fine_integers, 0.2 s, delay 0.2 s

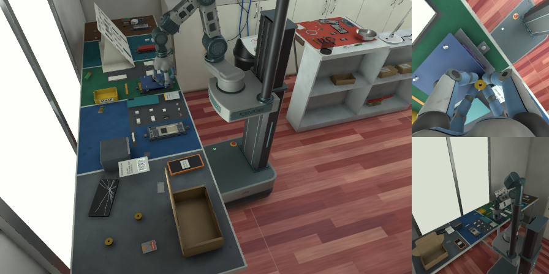R 378 -170 51, 0 0 -100, -2 100 0, 20, tips 0 -20 157, 20 0 157, 0 20 157, -19 0 157. Base. Camera 587 1128 933, -23 -66 -71, -95 33 0
37801,-16996,5120,-315,31387,20,2021,0,-1970,15701,1963,0,15716,0,1951,15696,-1948,0,15733,0,0,0

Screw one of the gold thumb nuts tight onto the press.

37783,-16990,5119,14235,28020,25,495,0,-809,15143,4,0,14663,0,44,14745,13,0,14674,9,0,-3
